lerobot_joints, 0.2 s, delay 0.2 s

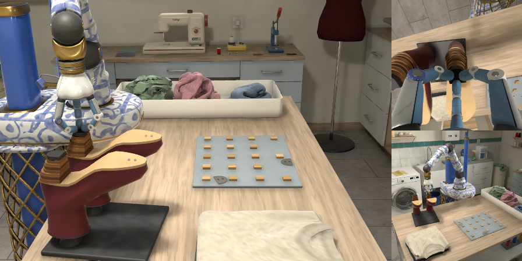R joints 89 20 12 108 -5 54 -121, 141 -414 238, 0 1 -100, 69 73 1, 12, tips 0 -15 132, 12 7 131, -12 7 132. Torso joints 591. Base. Camera 463 -1462 637, -3 93 -36, 100 3 -2
{"j1.pos": 89.1, "j2.pos": 19.8, "j3.pos": 12.2, "j4.pos": 107.9, "j5.pos": -5.0, "j6.pos": 53.6, "j7.pos": -121.2, "grip.pos": 8, "thumb_x.pos": 0.0, "thumb_y.pos": -14.7, "thumb_z.pos": 131.7, "index_x.pos": 11.5, "index_y.pos": 6.8, "index_z.pos": 131.5, "middle_x.pos": -12.0, "middle_y.pos": 6.7, "middle_z.pos": 131.5, "t1.pos": 591.3, "forward.pos": 0.0, "left.pos": 0.0, "turn_left.pos": 0.0}

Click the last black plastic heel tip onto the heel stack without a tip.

{"j1.pos": 88.8, "j2.pos": 21.1, "j3.pos": 11.9, "j4.pos": 108.6, "j5.pos": -5.3, "j6.pos": 51.7, "j7.pos": -120.9, "grip.pos": 0, "thumb_x.pos": 0.0, "thumb_y.pos": -8.2, "thumb_z.pos": 127.8, "index_x.pos": 2.0, "index_y.pos": 1.7, "index_z.pos": 124.7, "middle_x.pos": -2.6, "middle_y.pos": 1.8, "middle_z.pos": 124.9, "t1.pos": 590.9, "forward.pos": -0.2, "left.pos": 0.0, "turn_left.pos": 0.0}
